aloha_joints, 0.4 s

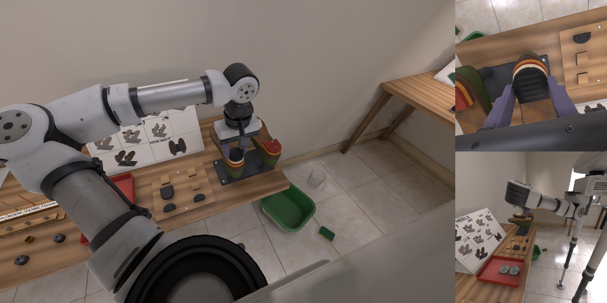R joints -38 105 78 128 71 90 89, 561 -172 192, 0 1 -100, 0 100 1, 46. Torso joints 601. Base. Camera 242 -27 608, 60 -23 -76, -35 -94 0
[-0.669, 1.841, 1.360, 2.226, 1.234, 1.575, 1.555, 0.42, 0.601, 0.000, 0.000, 0.000]

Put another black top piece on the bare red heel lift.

[-0.669, 1.841, 1.360, 2.226, 1.235, 1.575, 1.555, 0.58, 0.601, 0.000, 0.000, 0.000]
